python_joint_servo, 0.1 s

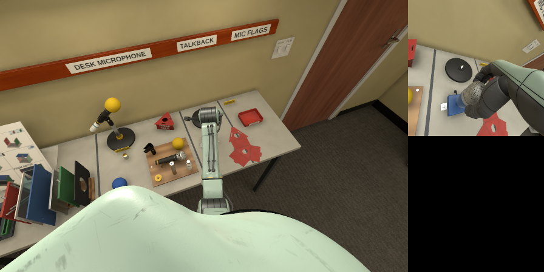R joints -48 19 92 -11 -76 17, 508 453 148, 0 1 -100, 86 51 0, 65, tips 20 14 149, 31 98 150, 8 98 150, -13 48 80. Torso joints 806. Base. Head 46 55. Camera 79 52 915, 39 41 -82, 72 -69 0
arm.servo_j([-0.841, 0.329, 1.614, -0.184, -1.319, 0.293])
arm.gripper.move(0.065)
arm.move_thumb(0.020, 0.014, 0.149)
arm.move_index(0.031, 0.098, 0.150)
arm.move_middle(0.008, 0.098, 0.150)
arm.move_ring(-0.013, 0.048, 0.080)
torso.move(0.806)
base.move(0.000, 0.000, 0.000)
head.move(0.808, 0.967)

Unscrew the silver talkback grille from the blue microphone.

arm.servo_j([-0.904, 0.361, 1.565, -0.369, -1.397, 0.602])
arm.move_index(0.031, 0.097, 0.150)
arm.move_middle(0.008, 0.099, 0.150)
